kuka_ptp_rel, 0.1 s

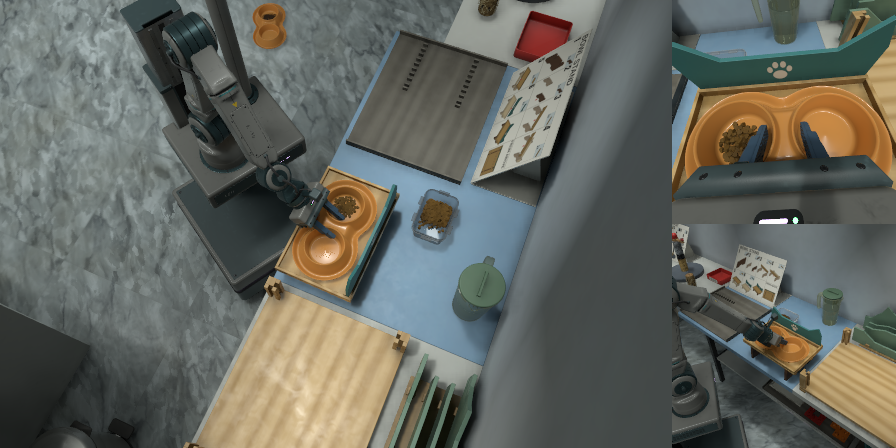R joints -14 3 -11 135 -92 -19 -108, 514 95 121, 60 35 -72, 50 -86 0, 46. Torso joints 391. Base. Camera 1022 -195 1502, -34 20 -92, 57 82 -4

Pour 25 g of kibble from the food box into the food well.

PTP_REL {A1 -0.15, A2 -1.26, A3 -0.03, A4 -0.99, A5 -6.61, A6 -0.20, A7 6.90}
